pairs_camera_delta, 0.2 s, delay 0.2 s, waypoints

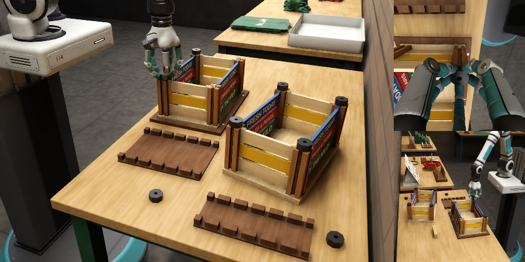R -104 -182 1081, -1 86 51, -25 -49 83, 25, tips 0 -20 146, 19 -6 146, 13 17 146, -12 17 146, -19 -8 146. Base. Camera 558, 0 -86 -51

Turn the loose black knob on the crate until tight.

position x=+0 y=-1 z=+0 rotation rx=-0.6 ry=+22.6 rz=+12.9 grip=-15 thumb thumb_x=+0 thumb_y=+21 thumb_z=-13 index index_x=-29 index_y=+9 index_z=-21 middle middle_x=-19 middle_y=-24 middle_z=-21 ring ring_x=+19 ring_y=-25 ring_z=-22 little little_x=+30 little_y=+12 little_z=-22 | base forward=+0 left=+0 turn_left=+0.0
